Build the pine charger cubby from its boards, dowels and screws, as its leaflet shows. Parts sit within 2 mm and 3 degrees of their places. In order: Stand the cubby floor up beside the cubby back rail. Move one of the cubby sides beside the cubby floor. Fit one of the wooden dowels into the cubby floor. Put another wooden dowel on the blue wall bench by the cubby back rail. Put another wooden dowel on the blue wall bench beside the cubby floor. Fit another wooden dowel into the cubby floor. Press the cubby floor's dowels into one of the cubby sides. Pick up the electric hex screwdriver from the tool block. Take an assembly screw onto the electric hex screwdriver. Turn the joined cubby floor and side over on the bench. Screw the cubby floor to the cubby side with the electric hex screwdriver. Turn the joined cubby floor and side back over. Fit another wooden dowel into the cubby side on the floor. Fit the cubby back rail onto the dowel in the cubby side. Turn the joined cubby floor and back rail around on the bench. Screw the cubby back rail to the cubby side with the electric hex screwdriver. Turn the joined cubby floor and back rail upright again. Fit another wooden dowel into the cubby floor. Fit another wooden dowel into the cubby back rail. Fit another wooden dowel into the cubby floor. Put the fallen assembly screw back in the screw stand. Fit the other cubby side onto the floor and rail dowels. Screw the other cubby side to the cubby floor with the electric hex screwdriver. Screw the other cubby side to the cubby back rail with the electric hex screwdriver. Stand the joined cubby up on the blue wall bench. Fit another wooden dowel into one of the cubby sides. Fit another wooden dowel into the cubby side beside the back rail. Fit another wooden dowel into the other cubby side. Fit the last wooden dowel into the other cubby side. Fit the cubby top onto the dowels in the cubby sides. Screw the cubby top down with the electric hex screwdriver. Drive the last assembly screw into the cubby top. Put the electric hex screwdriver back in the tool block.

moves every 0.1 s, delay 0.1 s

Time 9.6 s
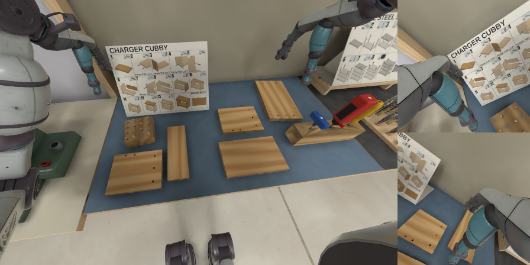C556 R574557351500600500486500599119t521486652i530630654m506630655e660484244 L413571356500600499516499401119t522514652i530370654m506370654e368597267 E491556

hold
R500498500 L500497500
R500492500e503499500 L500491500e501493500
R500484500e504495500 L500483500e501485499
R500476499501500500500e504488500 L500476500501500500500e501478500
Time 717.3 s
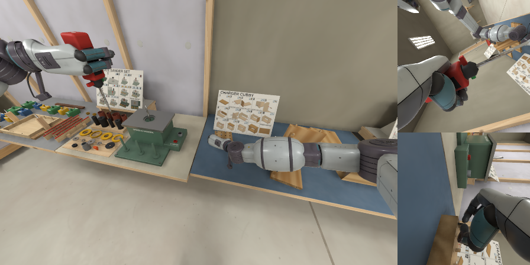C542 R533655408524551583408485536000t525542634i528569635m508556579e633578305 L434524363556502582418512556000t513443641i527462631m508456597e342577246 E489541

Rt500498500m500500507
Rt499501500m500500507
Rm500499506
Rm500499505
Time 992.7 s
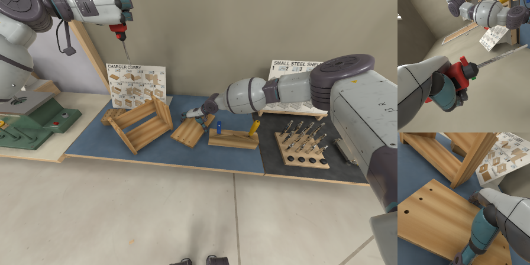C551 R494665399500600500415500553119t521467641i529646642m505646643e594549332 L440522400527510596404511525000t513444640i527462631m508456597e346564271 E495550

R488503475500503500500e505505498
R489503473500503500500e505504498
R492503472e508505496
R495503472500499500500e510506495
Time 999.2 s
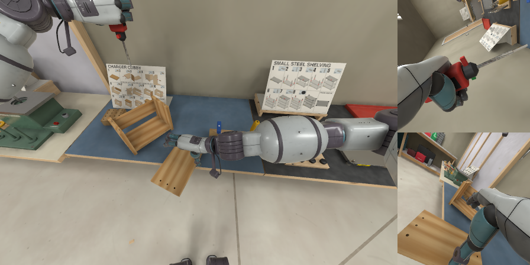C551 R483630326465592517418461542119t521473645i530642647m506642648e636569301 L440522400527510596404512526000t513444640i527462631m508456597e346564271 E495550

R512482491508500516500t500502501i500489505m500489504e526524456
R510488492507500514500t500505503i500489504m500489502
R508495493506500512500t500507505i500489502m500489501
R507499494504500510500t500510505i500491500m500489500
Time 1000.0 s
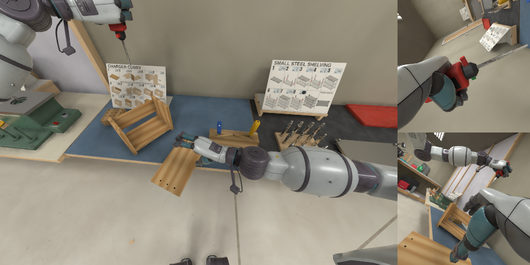C551 R489620320437571531437430533105t521490652i530615655m506614654e650589269 L440521400527510596404512526000t513444640i527462631m508456597e346564271 E495550

R504507497504501507500t500510500i500489500m500489500
R504507497503500507500t500510500i500489500m500489500
R505507497503500507500t500511500i500489500m500489500
R505508497503501507500t500511500i500490500m500495500
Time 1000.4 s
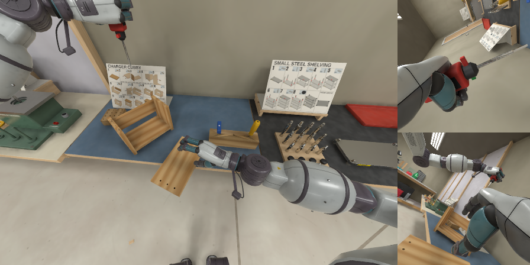C551 R491622319431564534443423529078t521502653i530601655m506600654e649602254 L440521400527510596404512526000t513444640i527462631m508456597e346564271 E495550

R505512496504501507500t500511500i500495500m500495500
R506515497504501507500t500512500i500496500
R506517496503501507500t500512500
R506516497503501507500t500502500i500497500
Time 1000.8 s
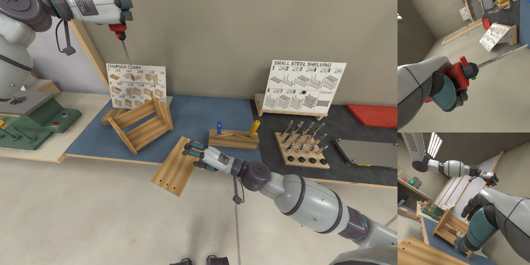C551 R493626317425555537451416525056t521516653i529592655m506593654e642619233 L440521400527510596404512526000t513444640i527462631m508456597e346564271 E495550

R506519496504500507500t500499500i501500500e469529454
R508531495506500511500t500501500e459532447
R510543493508500515500t500502500i500499500
R512551490508501517500t501512499i500493499m500497499
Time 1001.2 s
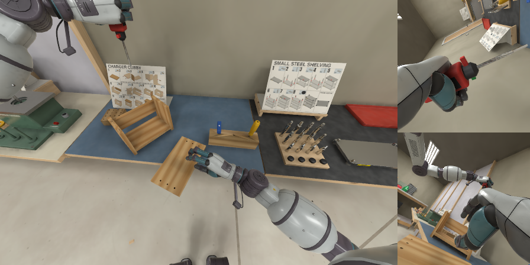C551 R495635315419544539461410519052t521519653i530591655m506592654e628632212 L440521400527510596404511525000t513444640i527462631m508456597e346564271 E495550

R511552490509501518500t500502500i499500500m499500500
R510553491509500518500t500502500i500501500m500499500
R508550493508500517500i500504500m500501500
R498539499506500513500i500502500
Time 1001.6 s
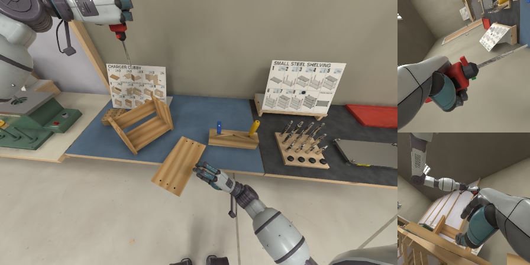C551 R500654311412516544485401507044t522525653i530589654m506591654e603645194 L440522400527510596404512525000t513444640i527462631m508456597e346564271 E495550

R488525504504499508500
R487511505502499504500
hold
hold
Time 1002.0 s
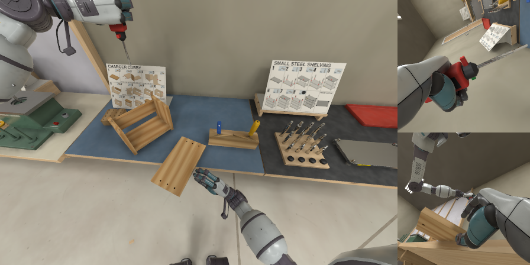C551 R498665311411500545500400500046t522525653i530591654m506591654e590651197 L440522400527510596404511525000t513444640i527462631m508456597e346564271 E495550

hold
R490498502500499498500
R479498504500498497500
R473498508
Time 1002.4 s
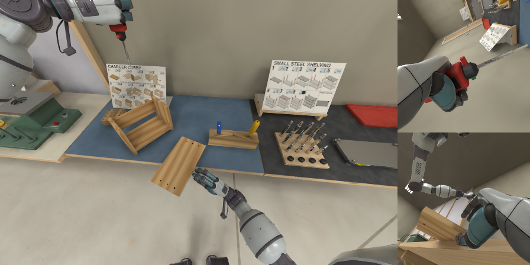C551 R497665311410501544499400501046t522525653i530591654m506591654e589651198 L440522400527510596404511525000t513444640i527462631m508456597e346564271 E495550

R472500510
R472500512e480508512
R473500513e479508512
R472500513
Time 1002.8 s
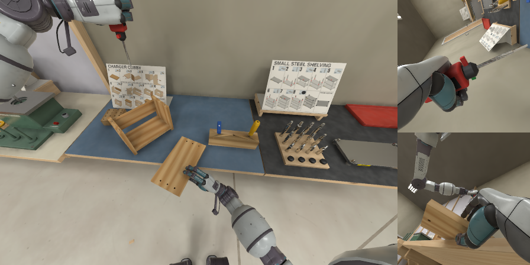C551 R485665315410503543497400501046t522525653i530591654m506591654e584654203 L440522400527510596404511525000t513444640i527462631m508456597e346564271 E495550

R474500512
R483499508
hold
hold
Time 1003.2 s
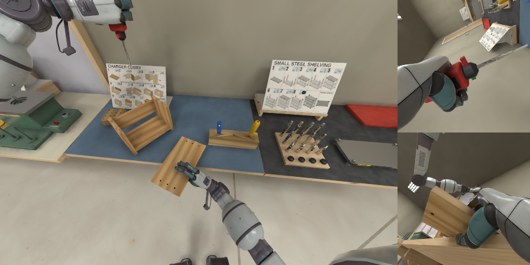C551 R476665320410503543497400500046t522525653i530591654m506591654e576656209 L440521400527510596404512525000t513444640i527462631m508456597e346564271 E495550

hold
hold
Rt500502500i500499500m500499500
Rt500505500i500496500m500496500
hold
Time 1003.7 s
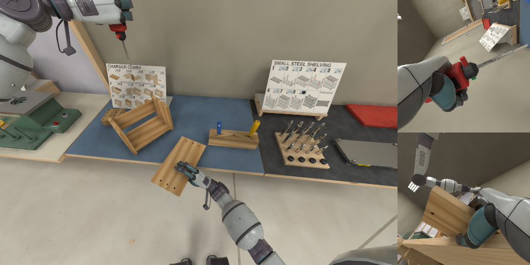C551 R475665320410503543497400501046t522525653i530591654m506591654e576656209 L440521400527510596404511525000t513444640i527462631m508456597e346564271 E495550

Rt500505500i500496500m500496500
Rt500504500i500496500m500496500
Rt500504500i500496500m500496500
Rt500504500i500496500m500496500
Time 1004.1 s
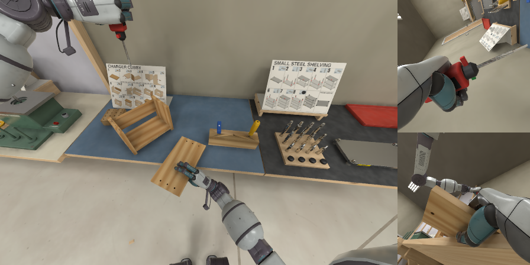C551 R475665320410503543497400501035t522531653i530586654m506586654e576656209 L440521400527510596404511525000t513444640i527462631m508456597e346564271 E495550

Rt500504500i500496500m500496500
Rt499504500i500496500m500496500
Rt499504500i500496500m500496500
Rt500504500i500496500m500496500
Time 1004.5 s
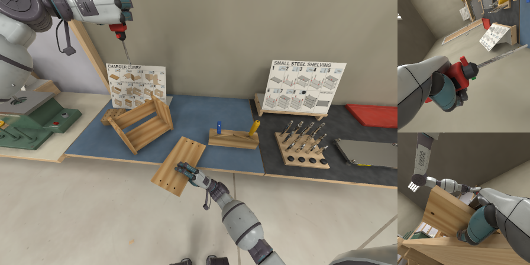C551 R475665320410503543497400501025t522536653i530581654m506581654e576656209 L440521400527510596404511525000t513444640i527462631m508456597e346564271 E495550

Rt500504500i500496500m500496500
Rt500499500i500495500m500496501
Ri500495500m500496501
Ri500495500m500496500
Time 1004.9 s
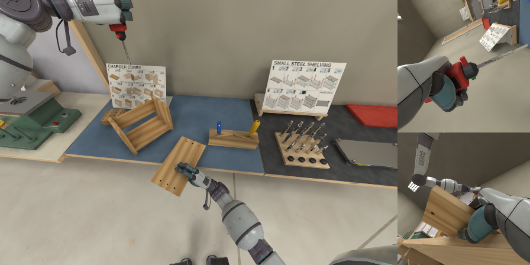C551 R476665320410503543497400501018t521538654i530576655m506576654e576656209 L440521400527510596404512525000t513444640i527462631m508456597e346564271 E495550

Ri500497500m500494500
Ri500501500m500494500
Rt501508498i500495498m500498499
Rt502524493i500485495m500494496
Rt504537486i499476490m500489493
